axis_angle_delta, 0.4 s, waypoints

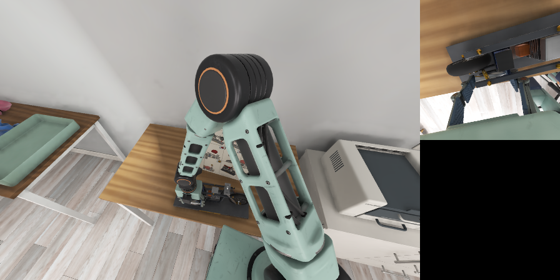R 182 333 75, 0 0 -100, 23 -97 0, 80. Base. Camera -8 165 804, 60 25 -76, 38 -92 0

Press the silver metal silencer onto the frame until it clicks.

rotation: -0.75 0.53 -0.39 0.1; gripper: 9.2
base: 0.0 0.0 0.0
